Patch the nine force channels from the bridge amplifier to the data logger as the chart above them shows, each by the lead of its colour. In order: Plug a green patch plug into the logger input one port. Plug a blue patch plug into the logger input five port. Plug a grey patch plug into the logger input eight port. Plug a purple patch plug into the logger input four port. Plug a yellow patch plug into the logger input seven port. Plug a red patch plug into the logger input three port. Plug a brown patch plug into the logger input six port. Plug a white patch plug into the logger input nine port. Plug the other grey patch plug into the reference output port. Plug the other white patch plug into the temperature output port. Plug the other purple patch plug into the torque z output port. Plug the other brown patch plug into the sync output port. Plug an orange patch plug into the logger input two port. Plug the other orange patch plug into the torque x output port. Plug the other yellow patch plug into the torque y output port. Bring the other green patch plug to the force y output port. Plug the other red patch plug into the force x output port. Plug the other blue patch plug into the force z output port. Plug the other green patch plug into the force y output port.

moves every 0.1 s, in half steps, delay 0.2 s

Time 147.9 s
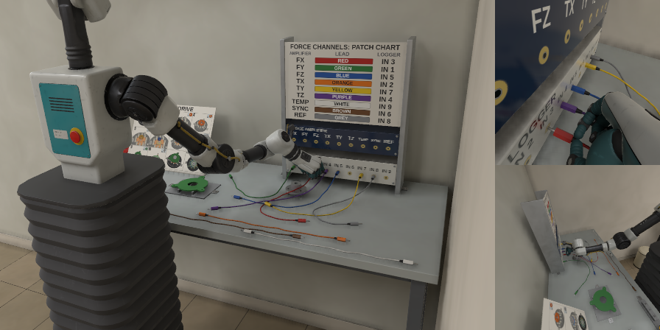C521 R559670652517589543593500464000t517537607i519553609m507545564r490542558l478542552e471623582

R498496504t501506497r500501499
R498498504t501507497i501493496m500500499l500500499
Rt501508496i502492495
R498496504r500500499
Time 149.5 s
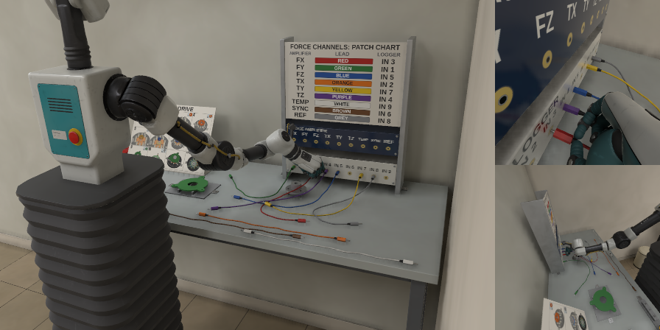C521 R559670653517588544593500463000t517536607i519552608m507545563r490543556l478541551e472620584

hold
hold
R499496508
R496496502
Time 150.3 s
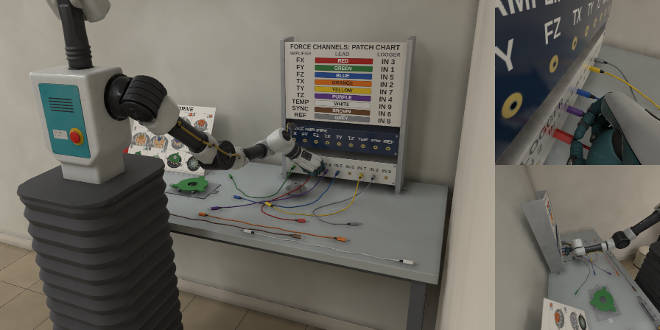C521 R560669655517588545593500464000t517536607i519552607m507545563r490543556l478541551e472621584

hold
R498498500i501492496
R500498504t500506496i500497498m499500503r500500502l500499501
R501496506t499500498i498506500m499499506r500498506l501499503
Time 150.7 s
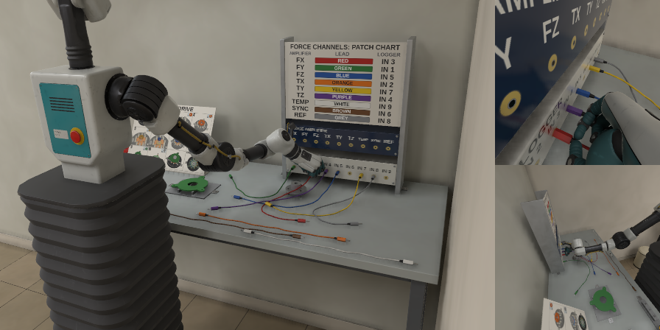C521 R560669654517588545593500464000t518536607i520552607m507545563r490543556l478541551e472621583

Rt500493500i497515502m500499510r500498505l501498507
Rt500491501i497515502m500499508r500498507
Rm500500505
Rt500498500i499503501r500500502l500500502
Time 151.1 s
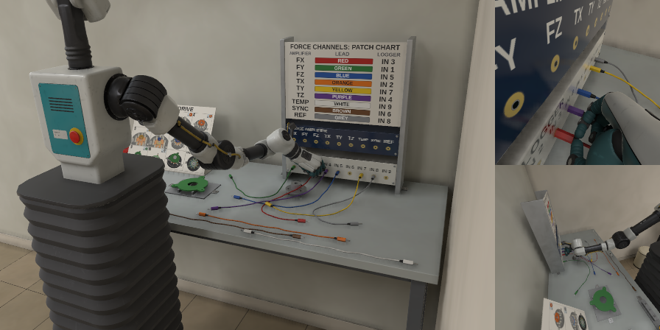C521 R560670655517588545593500464000t517535606i519556606m506544569r490541561l479540555e472620585

Rm500500501r500500501
Rl500500501
R498496496r500500501
hold
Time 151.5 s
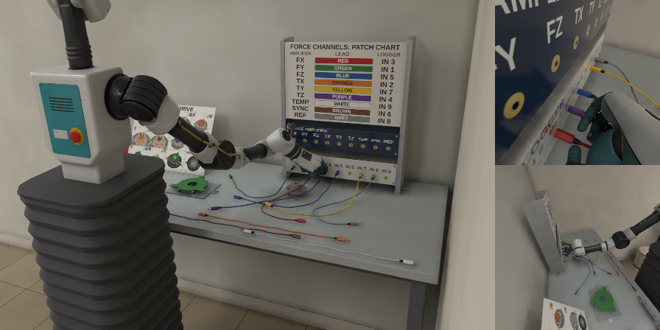C521 R560670655517588545593500464010t517529606i518565608m506543574r490540565l479539559e472620584

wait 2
R495490494
R495484492
R495478486
R494474480
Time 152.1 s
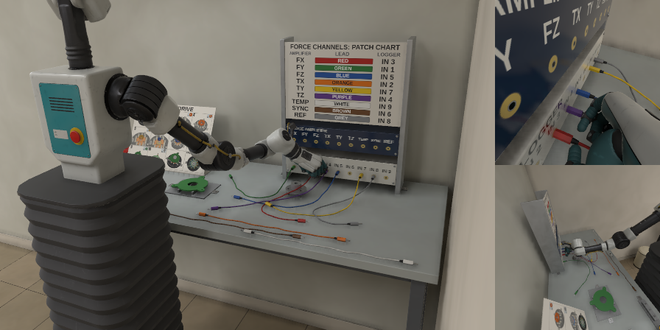C521 R560669654517588545593500464010t518530606i518565608m506543574r490540566l479539559e472621584

R493468463500502500500
R495462444500506500500
R499464418498516502500
R505464401498528504500
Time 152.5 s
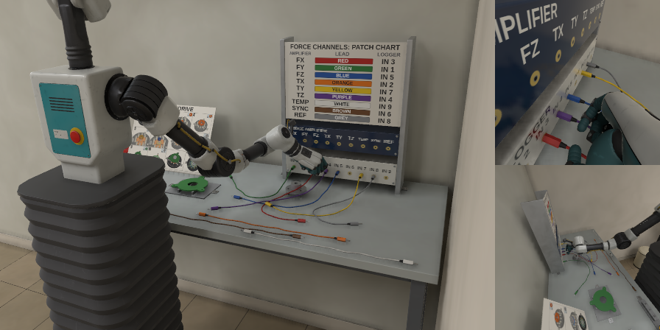C521 R559664649518588545593500463010t518530606i518565608m506543574r490540566l479539559e472624579

R509470395499536506500
R513476398497538506500
R513482404497540506500
R516484408497542506500
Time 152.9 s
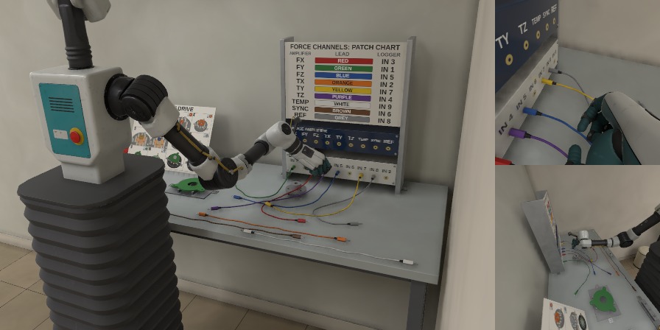C521 R561658628524589539583503444010t518530606i518565608m506543574r490540566l479539559e475630564

R516488412497542506500
R516490412497540506500
R516492414497540506500
R516490414497540506500
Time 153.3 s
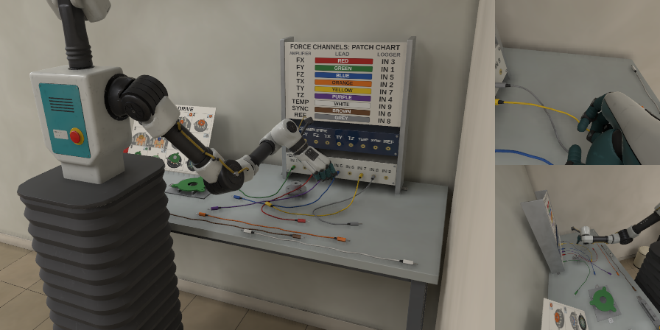C521 R565657612529590531566504425010t518530606i518565608m506543574r490540566l479539559e478629559

R517492418497540506500
R517494418497540506500
R517494420497540506500
R517494418497540506500
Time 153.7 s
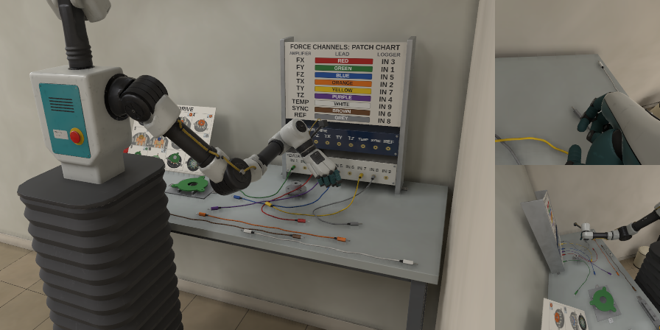C521 R568656595533592522544506410010t518530606i518565608m506543574r490540566l479539559e484626553

R519494418497540506500
R519496418497540506500
R519496418497540506500
R518496416497540506500
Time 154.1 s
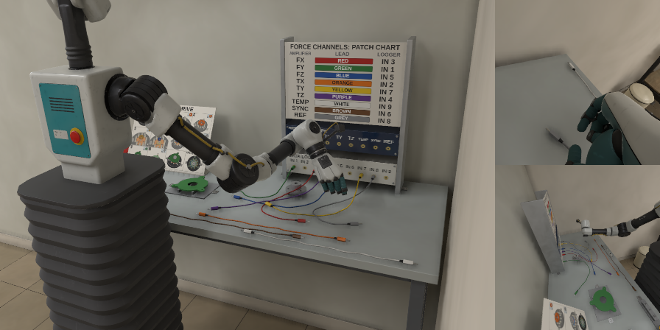C521 R573656577533594509514505401010t518530606i518565608m506543574r490540566l479539559e491620547

R518494412497540506500
R520494412497540506500
R522494408497540506500
R523496403497538506500
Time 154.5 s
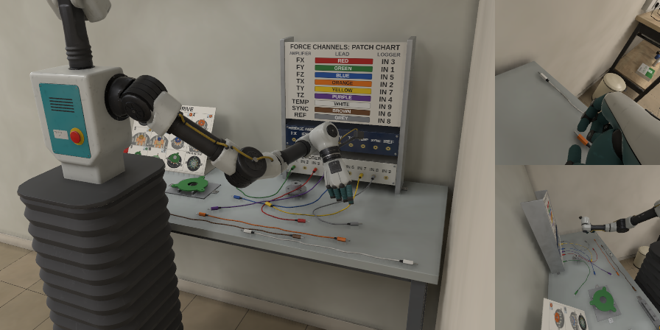C521 R577656560530595499487503401010t518530606i518565608m506543574r490540566l479539559e496614544

R521496404499532506500
R518496410498526504500
R511494427498516502500
R507494447
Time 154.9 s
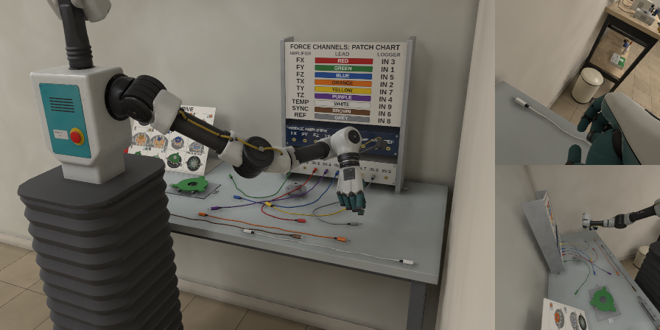C521 R582656541524597491465501406010t518530606i518565608m506543574r490540566l479539559e502607544

R501494470
hold
hold
hold
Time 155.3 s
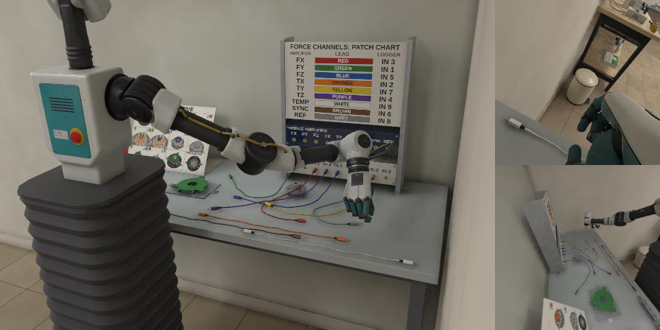C521 R584656534524597490462500407010t518530606i518565608m506543574r490540566l479539559e503605542

hold
hold
R494496501
R492496501
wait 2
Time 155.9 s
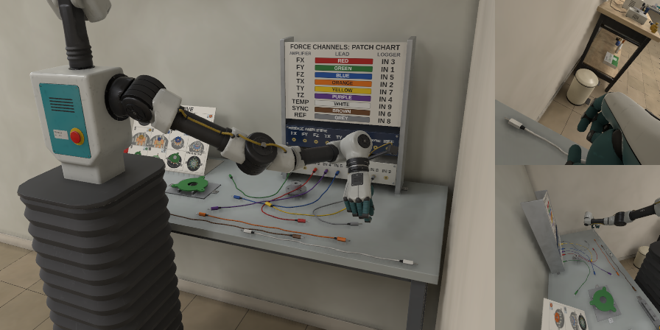C521 R584656534524597490462500407010t518530606i518565608m506543574r490540566l479539559e503605542

hold
B500504500
B500514500
B501529501
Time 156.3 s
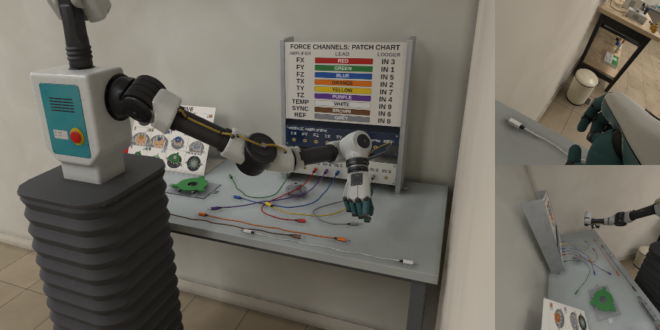C521 R583656534524597490462500407010t518530606i518565608m506543574r490540566l479539559e503605542

B501543501
B501554501
B501559501
R490494497 B501560501
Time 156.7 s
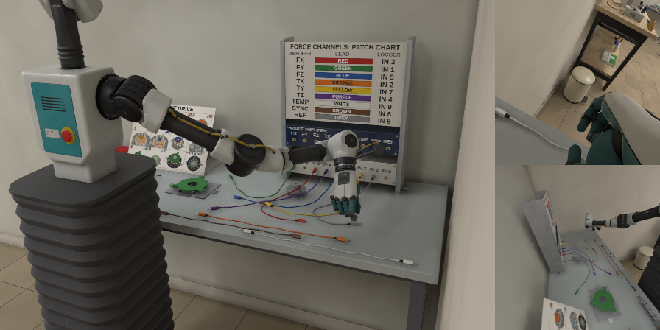C521 R569656542524597490463500407010t518530606i518565608m506543574r490540566l479539559e487606548

B501554501
B501545501
B501531501
R508504497 B500516500
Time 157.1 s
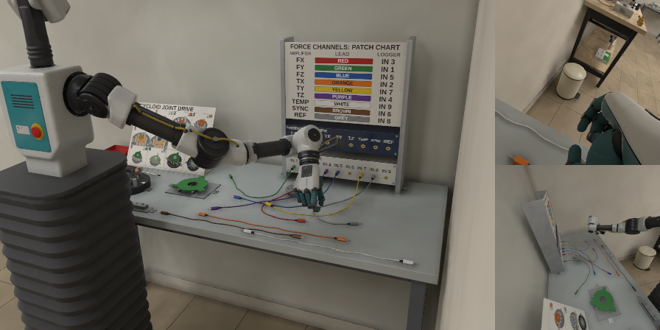C521 R548655551524596490463500407010t518530606i518565608m506543574r490540566l479539559e471605557

hold
hold
R500498498
hold
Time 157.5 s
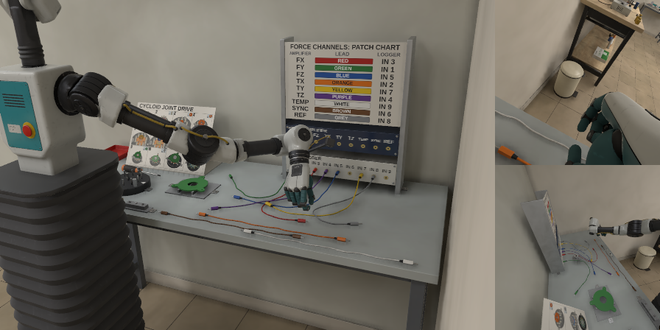C521 R544656553524597490463500407010t518530606i518565608m506543574r490540566l479539559e463605562

hold
hold
hold
hold
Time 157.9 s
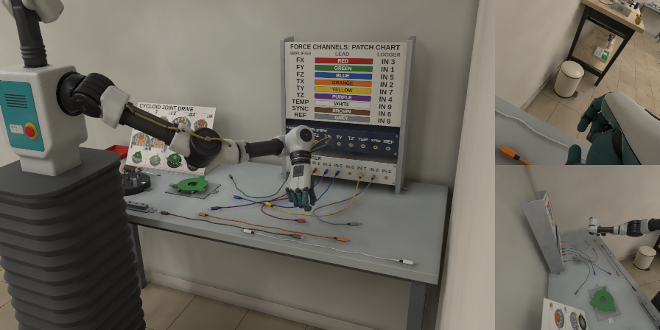C521 R544656554524597490463500407010t518530606i518565608m506543574r490540566l479539559e463605561

R486508503
R473518509
R455536516
R445550519
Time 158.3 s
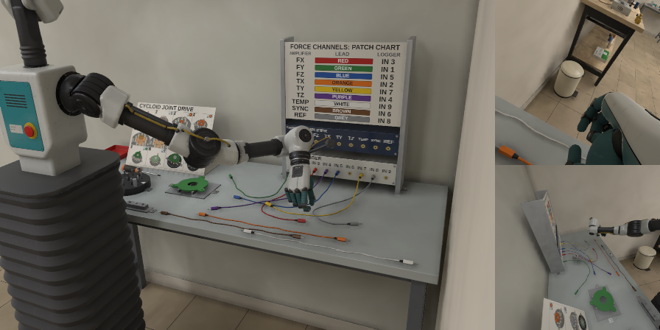C521 R542658555524597490463500407010t518530606i518565608m506543574r490540566l479539559e462607559

R442566521
R449570519
R465562513
R480546506
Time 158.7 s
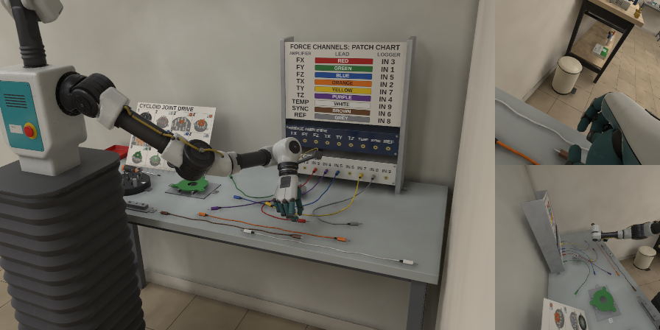C521 R532670558524597490463500407010t518530606i518565608m506543574r490540566l479539559e457614554

R490524503
R494506501
R496496500
hold
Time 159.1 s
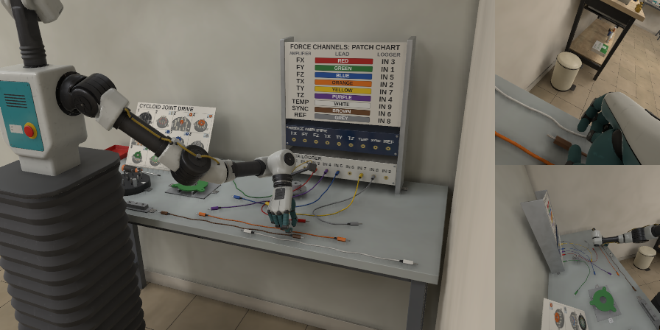C521 R530677559524597490463500407010t518530606i518565608m506543574r490540566l479539559e455617556

hold
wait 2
R500496500
hold
hold
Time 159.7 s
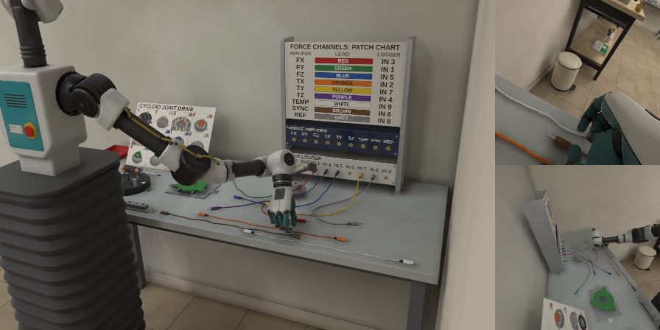C521 R530677559524597490463500407010t518530606i518565608m506543574r490540566l479539559e455617556

hold
R490508501500504500500
R488522503500506500500
R488530505500506500500
R494526503
